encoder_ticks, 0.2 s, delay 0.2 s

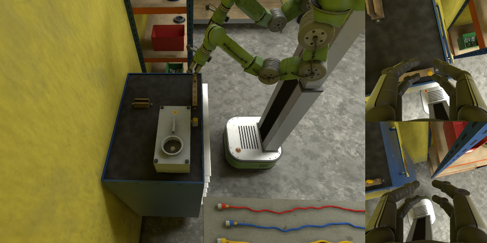R joints -6 -56 94 91 122 135 -127, 430 -196 182, 39 -9 -91, -21 -98 1, 24, tips 18 -20 147, 18 20 147, -18 20 146, -18 -20 147. L joints -20 -21 71 72 136 120 -126, 532 44 116, 41 -10 -91, -24 -97 0, 25, tips 18 21 147, 18 -21 147, -18 -21 146, -18 21 147. Torso joints 824. Base. Camera 542 920 926, 4 -55 -83, -100 -2 -3
1984,1410,3119,3088,3432,3588,606,24,18,-20,147,18,20,147,-18,20,146,-18,-20,147,1817,1812,2855,2864,3599,3411,620,25,18,21,147,18,-21,147,-18,-21,146,-18,21,147,824,0,0,2048

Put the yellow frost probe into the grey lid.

1984,1410,3117,3089,3433,3587,606,23,18,-20,147,18,20,147,-18,20,147,-18,-20,147,1798,1809,2808,2879,3634,3353,663,26,18,21,147,18,-20,147,-18,-21,146,-18,22,147,824,0,0,2048
